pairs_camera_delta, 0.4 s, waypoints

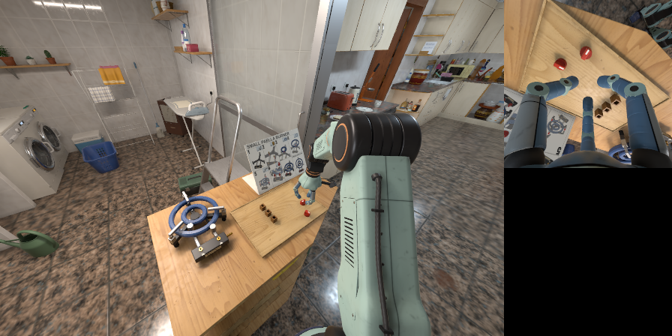R 252 140 793, -1 79 62, -78 39 -50, 35, tips 0 -25 146, 22 12 147, -22 13 147. Base. Camera 713, 0 -81 -59

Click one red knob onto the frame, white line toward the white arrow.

position x=+25 y=+56 z=+38 rotation rx=-2.1 ry=+3.8 rz=+2.5 grip=-1 thumb thumb_x=+0 thumb_y=+0 thumb_z=+0 index index_x=+0 index_y=+0 index_z=-1 middle middle_x=-1 middle_y=+1 middle_z=+0 | base forward=+0 left=+0 turn_left=+0.0
